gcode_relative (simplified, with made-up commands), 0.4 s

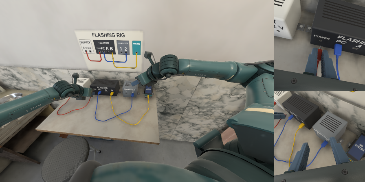R 482 -215 164, 70 26 -67, 34 -94 0, 46. L 646 38 47, 60 -37 -71, -51 -86 1, 10. Base. Head -25 39. Camera 107 -37 437, 70 -33 -63, -43 -90 0

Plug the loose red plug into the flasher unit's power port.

T2 G91 G1 X7.7 Y-3.5 Z0.2 A0.0 B0.0 C0.0 S0.1
